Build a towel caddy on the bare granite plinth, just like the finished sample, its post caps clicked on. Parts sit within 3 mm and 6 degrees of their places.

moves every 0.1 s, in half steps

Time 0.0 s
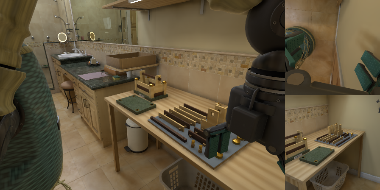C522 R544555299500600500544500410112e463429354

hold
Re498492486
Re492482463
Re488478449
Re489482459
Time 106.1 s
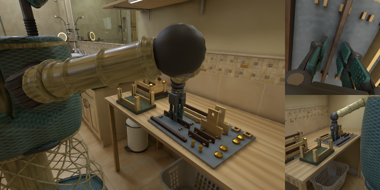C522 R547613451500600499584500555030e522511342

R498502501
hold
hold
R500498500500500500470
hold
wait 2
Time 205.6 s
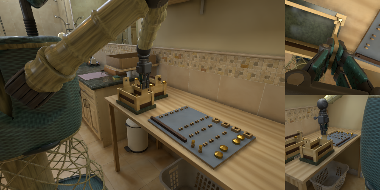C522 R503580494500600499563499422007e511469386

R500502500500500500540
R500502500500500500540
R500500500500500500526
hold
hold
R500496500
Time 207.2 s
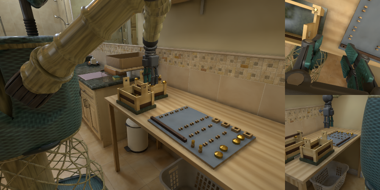C522 R514567477500600499562499421051e508468364

R558516412500502500500e497526413
R556520414500502500500e494528418
R558522414e494530422
R557524416497502499500e492532425
R556524414499504498500e491536427
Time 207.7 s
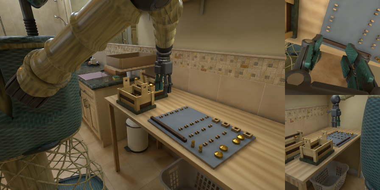C522 R530573453500600499560500420051e507477341

R556526414e488534430
R556528414500502500500e487534433
R556530414498502501500e486536437
R555530417e485536442
R557530416499502498500e484536444
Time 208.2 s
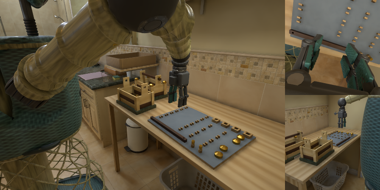C522 R545581429499600499558500419051e503487322

R557532416499504498500e485536446
R556532419e484534451
R555536417e485536454
R555536417498502501500e486538458
R554536419
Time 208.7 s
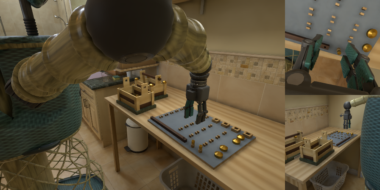C522 R560590406499600499557500418051e499497308

R554538421499502498500
R552538426499502498500
R544538433499502498500e492530475
R534536449e496528482
R526532462e499522490
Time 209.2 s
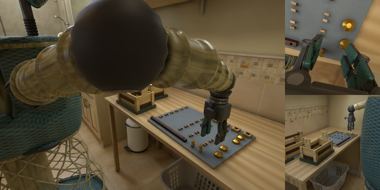C522 R573601387499600500555500417051e496505302

R513526481
R503522495
R500512500
hold
hold
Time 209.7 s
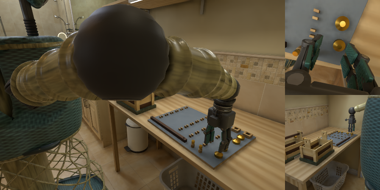C522 R575606384500600499555500417051e497507301

R499498503
hold
hold
hold
R499498503
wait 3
R504494494
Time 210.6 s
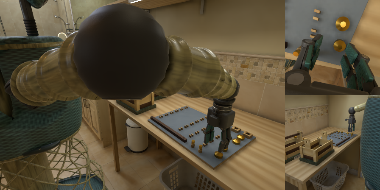C522 R575605384500600499555500417051e497507301

R511492488
R513498483
R512506484
R508512491
R502512499
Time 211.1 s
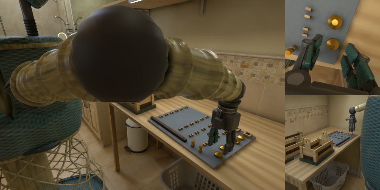C522 R578606380500600499555500417051e496508301

R499508503
R498502501
hold
hold
R501508502
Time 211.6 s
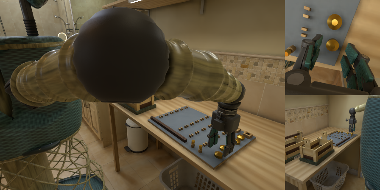C522 R577607380500600499555500417051e497508301

R501520502
R498528501e507514502
R498532501e506516500
R500526500
R500518500
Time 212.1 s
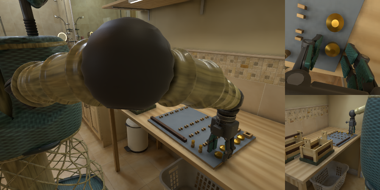C522 R578614380500600499555500417051e498511302

hold
hold
hold
hold
R499500503500500500460
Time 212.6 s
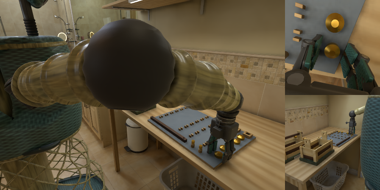C522 R578615380500600499555500417051e499511302

R499500503500500500460
R500500500500500500460
R500498500500500500467
R498496501
R499482503
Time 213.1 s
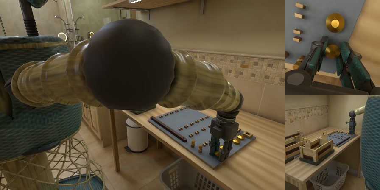C522 R577615380500600499555500417028e498511302

R499466503
R492448513
R484438528e494480502
R470434552e499474511
R460438570e504468520
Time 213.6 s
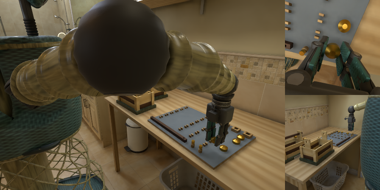C522 R574602386500600500555500417028e497506302

R450446579e509464529
R447450584501498502500e513466534
R450454586e514464537
R449458588501498502500e516464543
R447460591500498500500e517464547
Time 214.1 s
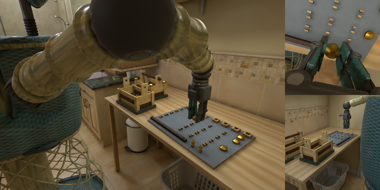C522 R561589409500600499556499417028e500496311

R445462589500498500500e516464549
R445464589e517462553
R445468591e518464557
R447470591501498502500e518464562
R445470591e517466564
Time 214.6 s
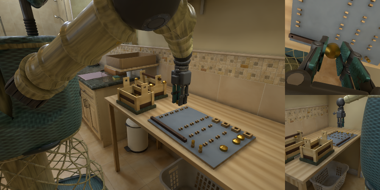C522 R545579436500600499558499418028e505485327

R445470591e515466567
R447472591502498499500e514466569
R445474591e513470572
R445476591e510470577
R445478591501498502500e509470581
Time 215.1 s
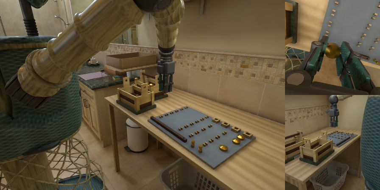C522 R530572461500600499559499419028e508476347

R446476593e508470584
R444478594500498500500e504474585
R446480593e502478585
R446482593502498499500e501478586
R444482594e497480587
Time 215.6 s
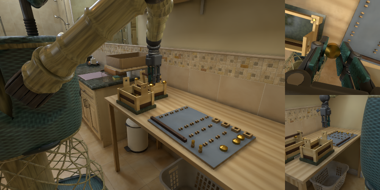C522 R517567484500600499560499420028e510468371

R444486594e495484590
R446488593501498502500e494486590
R444490594e490488592
R444492592502498499500e487492590
R444492594502498499500e486496593
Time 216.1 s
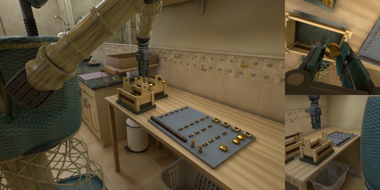C522 R500564512500600499561499421028e507465396

R446496593502498499500e484498593
R446502593e480502595
R444508594500498500500e478506595
R445518591e478514595
R450530586502498499500e478520589
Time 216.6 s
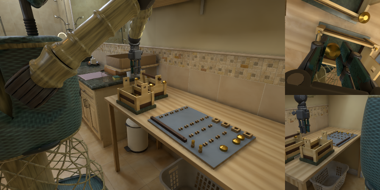C522 R485566537500600499563499422028e502466423

R462546565e486524574
R474556544e493526557
R488562521e503528537
R496564506e507528523
R502550499e508520512
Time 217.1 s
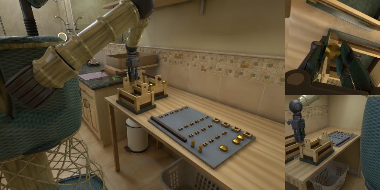C522 R480582546500600499563500422028e500473437

R501534497
R499516498
hold
hold
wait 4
R501500497
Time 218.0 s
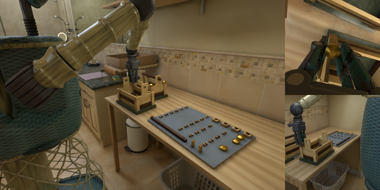C522 R481585546500600500563500422028e501475438

hold
R500500500
hold
R498502501
R498506501
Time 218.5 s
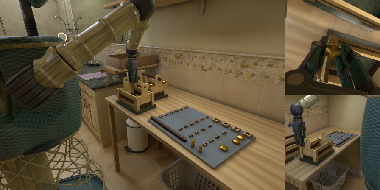C522 R481585545500600500563500422028e501475438

R498510501
R500510500
R500510500
R500510500
R500512500
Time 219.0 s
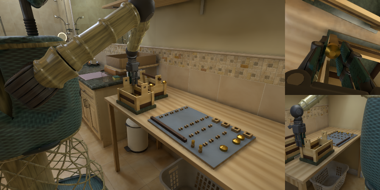C522 R480588546500600500563500422028e501476440

R500512500
R500510500
R500514500
R500518500e507514502
R500522500
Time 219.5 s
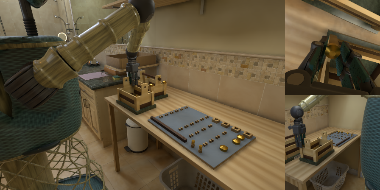C522 R480589546500600500563500422028e501477440

R500526500
R500530500
R501500502
R500496500
hold
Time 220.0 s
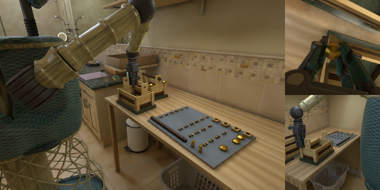C522 R481590546500600500563500422028e501477440

hold
hold
hold
R500498500500500500524
hold
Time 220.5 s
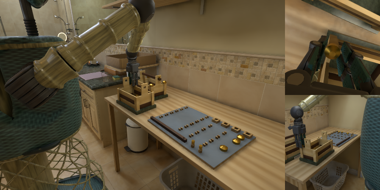C522 R481590546500600500563500422042e501476440

hold
hold
R500496500
R498482501
R498464501e498488488
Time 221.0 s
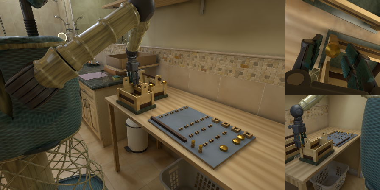C522 R480587546500600500563500422052e501476439

R499446498e498482482
R504434494e496474474
R511422482e496466461
R522420465e501466445
R538434443e510470427
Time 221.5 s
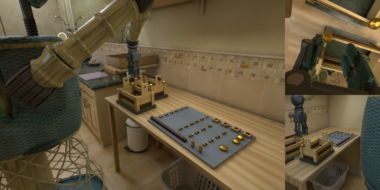C522 R484568540501600500563500422052e500468430

R552452426498502501500e518478414
R559468416e522486407
R560484413500502500500e522492407
R560494411e520498407
R561498411498502501500e519502410
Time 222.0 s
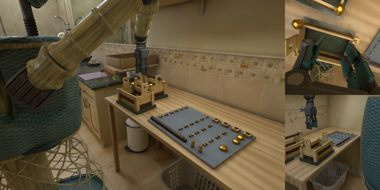C522 R500562517500600500562500421052e506464405

R560504411e518506412
R560508413498502501500e516510413
R560512413e514512413
R560514413500502500500e511514417
R562518413e508518415
